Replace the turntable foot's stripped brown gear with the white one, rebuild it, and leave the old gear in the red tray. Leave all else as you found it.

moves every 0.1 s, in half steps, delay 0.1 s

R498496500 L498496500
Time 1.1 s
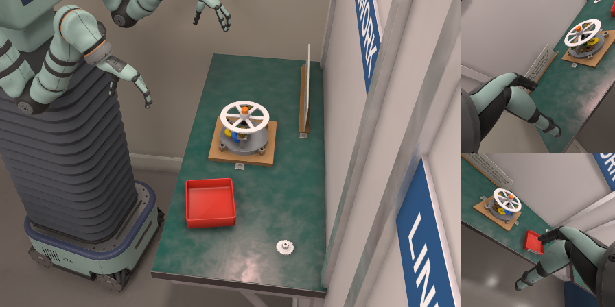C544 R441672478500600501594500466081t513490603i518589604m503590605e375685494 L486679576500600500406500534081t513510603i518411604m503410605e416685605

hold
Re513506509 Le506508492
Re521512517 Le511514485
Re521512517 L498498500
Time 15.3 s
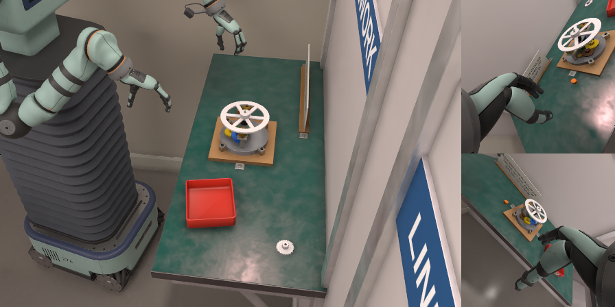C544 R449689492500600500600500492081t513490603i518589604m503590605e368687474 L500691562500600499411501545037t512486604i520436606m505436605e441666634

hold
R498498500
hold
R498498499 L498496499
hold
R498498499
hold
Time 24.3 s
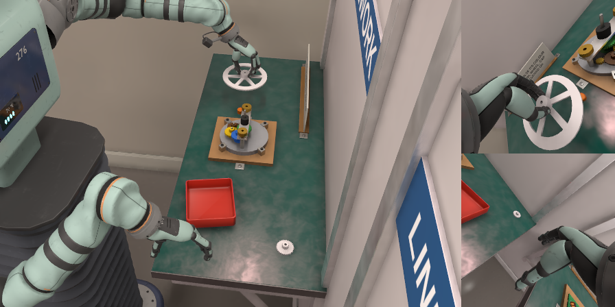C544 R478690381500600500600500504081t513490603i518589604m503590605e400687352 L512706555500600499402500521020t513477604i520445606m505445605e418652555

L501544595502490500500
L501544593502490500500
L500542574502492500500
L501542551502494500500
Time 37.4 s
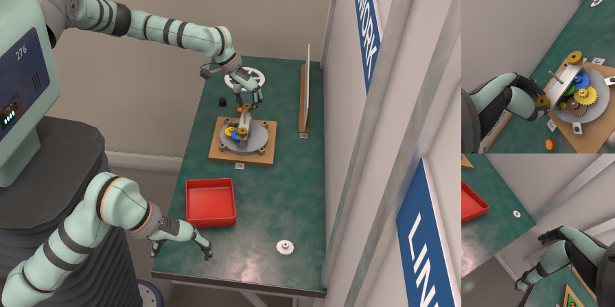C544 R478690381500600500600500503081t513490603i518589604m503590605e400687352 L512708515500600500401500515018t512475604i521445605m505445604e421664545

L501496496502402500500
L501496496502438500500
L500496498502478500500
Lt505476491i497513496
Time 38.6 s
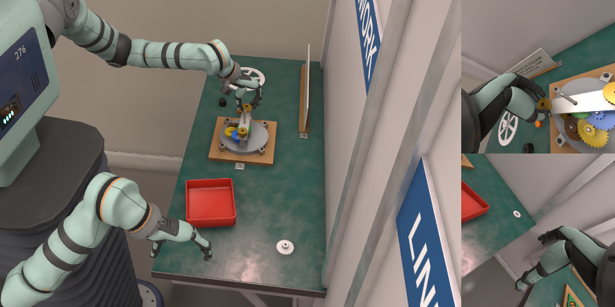C544 R478690380500600500600500503081t513490603i518589604m503590605e400687352 L515708515500600500409500458029t510486605i521444605m505444604e425674533

L528500497t502496499
L529500507t502492500i499497500m501497501
L523498519t500490499i499499500
L513498528t498490499
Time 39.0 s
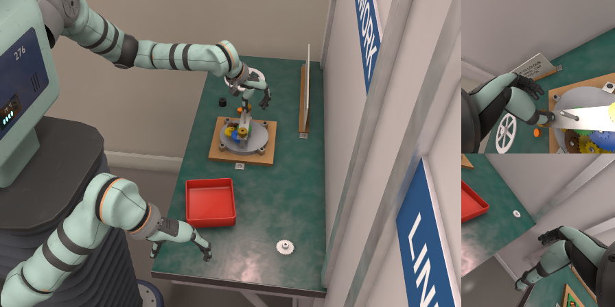C544 R478690380500600500600500503081t513490603i518589604m503590605e400687352 L520708514500600499409500458037t515489605i521439605m505440605e429674532

L497498530t496493499
L483496523t496497500
L474496513t496500500
L469498502t496503501
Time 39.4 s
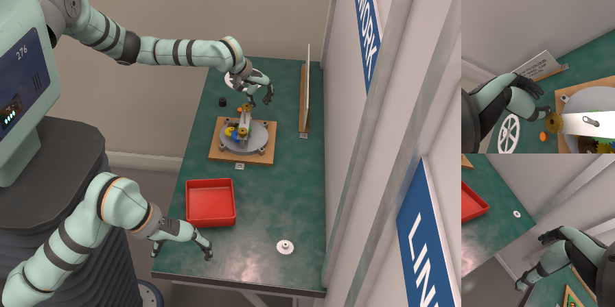C544 R478690381500600500600500504081t513490603i518589604m503590605e400687352 L520708521500600500409500458024t514475603i520439605m506439605e427672535

L472498488t497506501
L478498477t500508502
L488498470t502509502
L500496469t506508501
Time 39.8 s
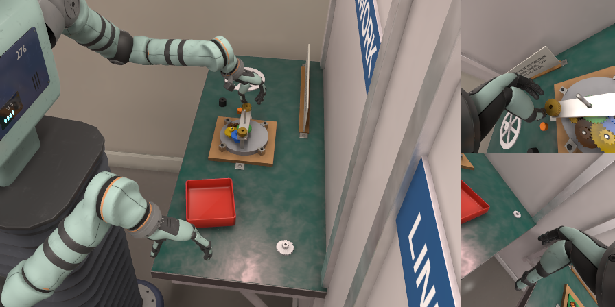C544 R478690381500600500600500504081t513490603i518589604m503590605e400687352 L515708519500600500409500458028t506479604i520439605m506439605e424674534

L515496476t508504501
L525498485t509499500
L531498498t507495500
L526498514t504492499
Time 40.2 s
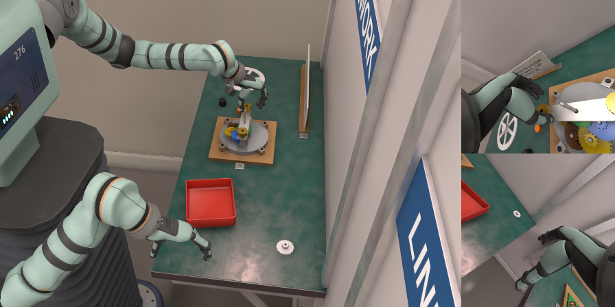C544 R478690380500600500600500503081t513490603i518589604m503590605e400687352 L518708514500600500409500458039t514491605i520439605m506439605e429674532

L516496523t500491499
L502496526t497492499e502488518
L490496525t494494500
L478496518t493498500
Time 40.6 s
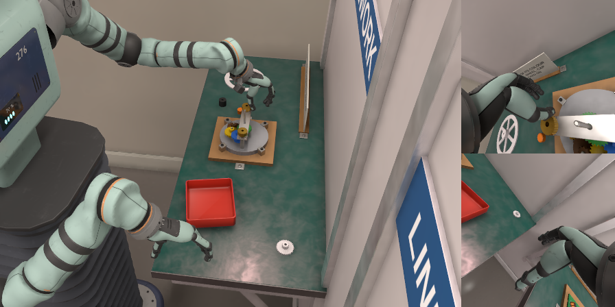C544 R478690380500600500600500504081t513490603i518589604m503590605e400687352 L522708518500600500409500458030t519481604i520439605m506439605e430673533

L470496505t493502501
L469498493t495506501
L474498480t497509501
L482498471t501510502
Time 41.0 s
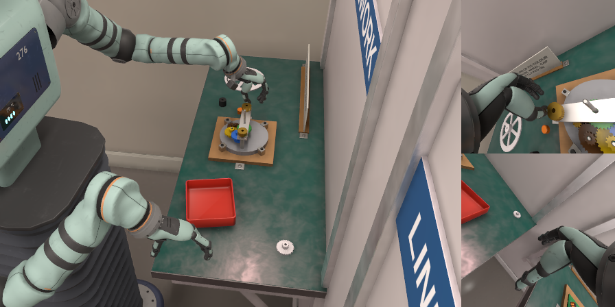C544 R478690381500600500600500504081t513490603i518589604m503590605e400687353 L517707521500600500409500458023t510474603i520439605m506439605e425673536

L498498469t504509501
L512496472t507505501
L523498484t508500500
L528498497t506496500
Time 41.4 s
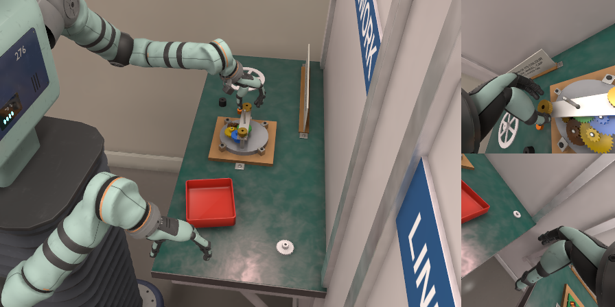C544 R478690381500600500600500503081t513490603i518589604m503590605e400687353 L516707515500600500409500458037t509489605i520439605m506439605e426674534

L525496510t503493500
L519496520t499492500
L506496525t497493500
L494496526t495496500
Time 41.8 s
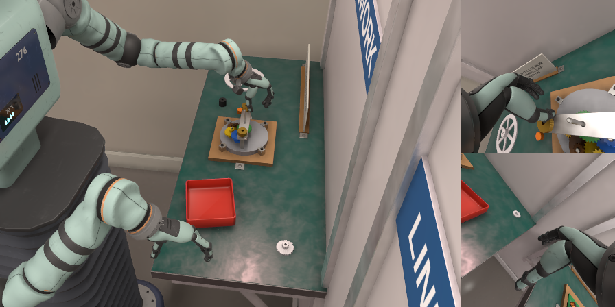C544 R478690380500600500600500503081t513490603i518589604m503590605e400687353 L521707516500600500409500458033t519485605i520439605m506439605e430673533

L480498519t494499500
L471498509t495502500
L470498495t496505500
L473498484t498507500
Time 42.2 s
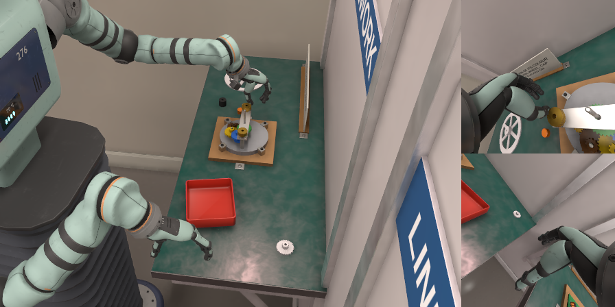C544 R478690381500600500600500504081t513490603i518589604m503590605e400687353 L519707521500600500409500458024t512476604i520439605m506439605e427672535

L481498474t501508501
L490496469t503507501
L490496476t506504501
L486496485t505500500
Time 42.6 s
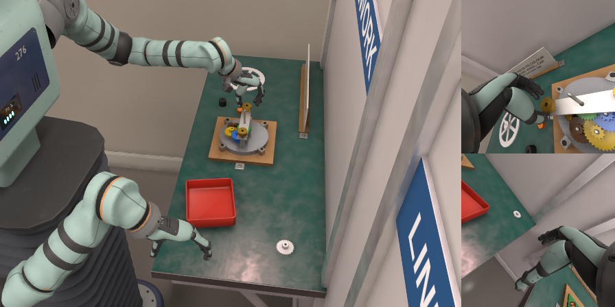C544 R478690381500600500600500504081t513490603i518589604m503590605e400687353 L514707517500600500409500458034t508485604i520439605m506439605e424674534

L488496493t503498500
Lt501497500
hold
hold
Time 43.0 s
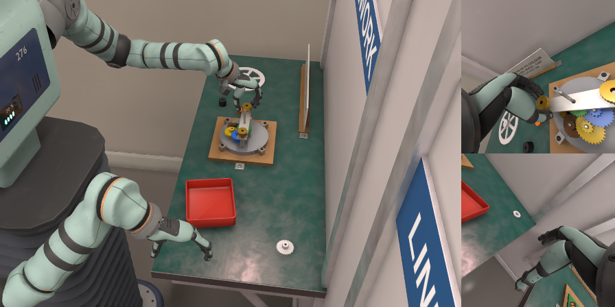C544 R478690381500600500600500504081t513490603i518589604m503590605e400687353 L513707515500600500409500458033t513485605i520439605m506439605e423675534

hold
hold
hold
L498498499
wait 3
Lt499495500i500505500m500505500
L498496499500498500500
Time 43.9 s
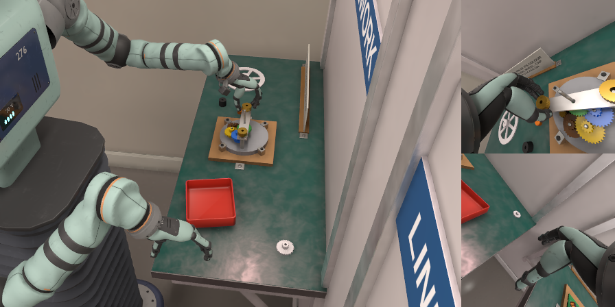C544 R478690381500600500600500504081t513490603i518589604m503590605e400687353 L513707515500600500409500458031t513483605i520439605m506439605e423675534

Lt500495500i500505500m500505500
L498496499500496500500t500495500i500506500m500505500
L498496499500492500500t500500499i500506500m500503500
L498496499502488500500t500496499i499502499m500502499
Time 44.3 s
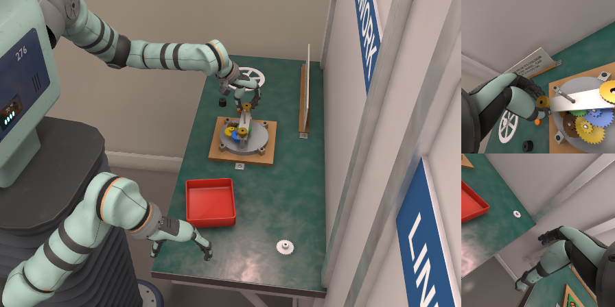C544 R478690381500600500600500504081t513490603i518589604m503590605e400687353 L513707515500600500410500456022t513479605i520444606m506444606e423676533

L498496499502468500500t501488497i499505498m499505498
L498494499500446500500t502480494i498508497m499509496e522530441
L498492499500436500500t502479493i499509497
L500492498500434500500i498511497m500510496
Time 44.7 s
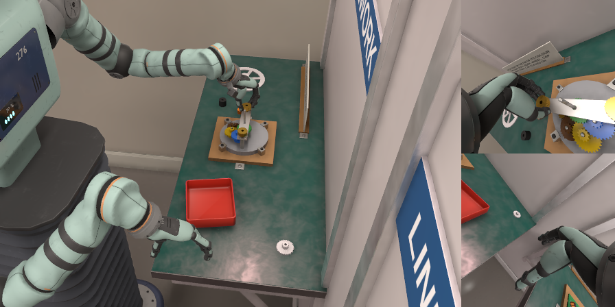C544 R478690381500600500600500503081t513490603i518589604m503590605e400687353 L513707515500600500423500436020t513477604i520445605m505445605e426680526

L500492498502432500500
L498494499502438500500
L497496497502462500500
hold
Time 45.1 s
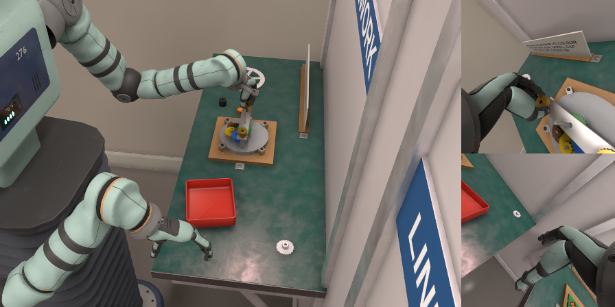C544 R478690381500600500600500504081t513490603i518589604m503590605e400687353 L513706515500600499465499406019t513476604i520445606m505445605e434685504

hold
L498484500t501482494
L499472502t501484496i499510497m500509497e508496500
L499470511500508500500t501485496i499509497m500508497e504494516
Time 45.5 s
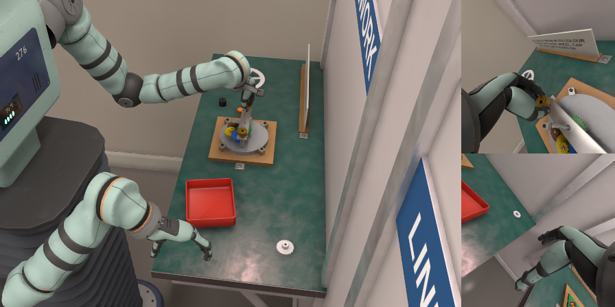C544 R478690381500600500600500504081t513490603i518589604m503590605e400687353 L513705515500600500468500405019t513477604i520445606m505445605e434685503

L499474521500516500500t501486496i499508497m500507497e496494534
L499484537500526500500t501486496i499507498
L498496548500534500500
L497508552500536500500t501487496m500506498
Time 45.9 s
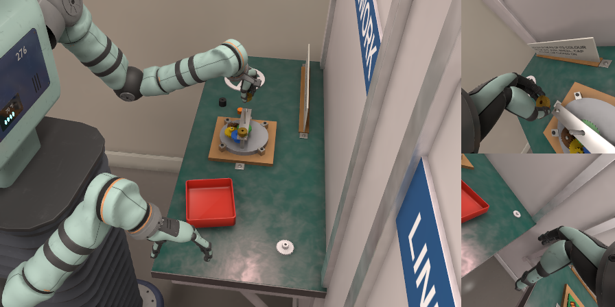C544 R478690380500600500600500504081t513490603i518589604m503590605e400687353 L513701520500600500457500410019t513477604i520446605m505445605e434684511

L499516552500536500500
L499524552500536500500
L499530552500536500500t501487497
L499532552500536498500t501488497i499507498
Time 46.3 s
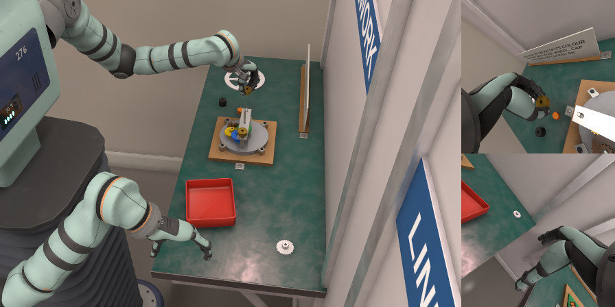C544 R478690381500600500600500504081t513490603i518589604m503590605e400687353 L513705531500600500434500425019t513477604i520445605m506445605e426678529

L499534552500538498500
L498536550500538500500
L498534550500534500500
L498534542500528498500
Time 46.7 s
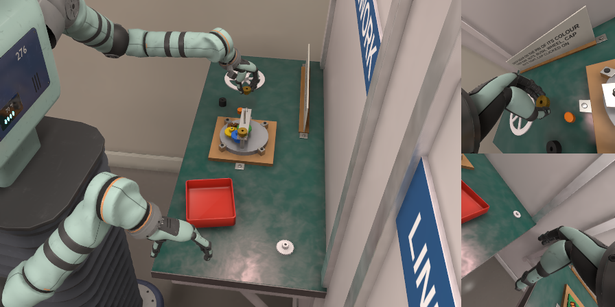C544 R478690381500600500600500504081t513490603i518589604m503590605e400687353 L513714543499600500415500447019t513477604i521446605m506445605e420670541

L499532529500520498500
L498530515500510498500
L497528503
L498522499
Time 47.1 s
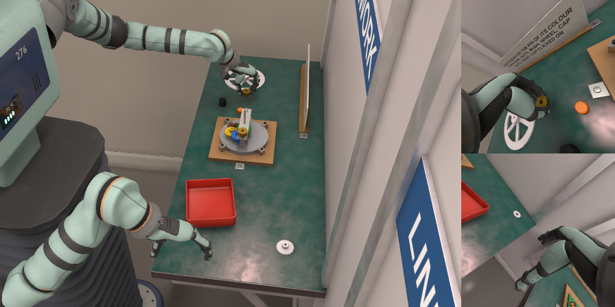C544 R478690381500600500600500504081t513490603i518589604m503590605e400687352 L513722550500600500408500461019t513477604i521446605m506445605e418667544

L500514498502500500500
L498506499
L498500499500500500500
L498496499
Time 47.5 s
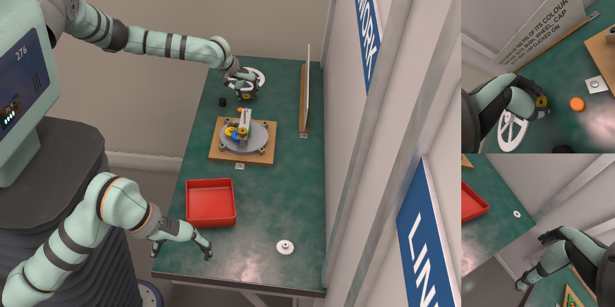C544 R478690381500600500600500504081t513490603i518589604m503590605e400687352 L513726550500600500408500461019t513477604i521446605m506445605e419668543

hold
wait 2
Lt501494499i499503499m500503499
Lt499500500i500501500m500501500
Lt500501500i500499500m500499500
